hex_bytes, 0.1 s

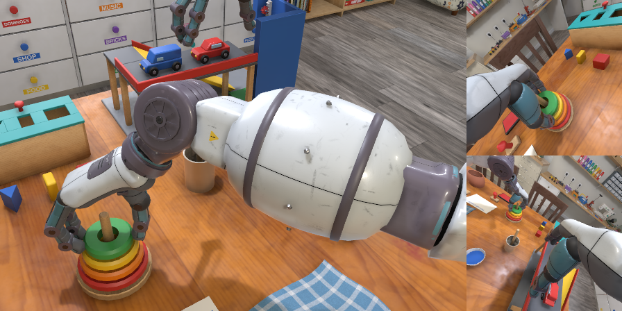R -13 328 785, 0 100 0, -84 0 -54, 119, tips 21 -14 152, 30 130 154, 6 130 155. L -167 504 422, 1 100 0, 99 0 14, 66, tips 22 -15 154, 30 -101 155, 6 -101 154. Camera 593, 3 63 77, 100 -4 0

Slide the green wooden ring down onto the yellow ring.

8008008008008008000008008008008008008008008008007FD8028128008008009047E78AE80C7FD78A80D7FD7CE80A
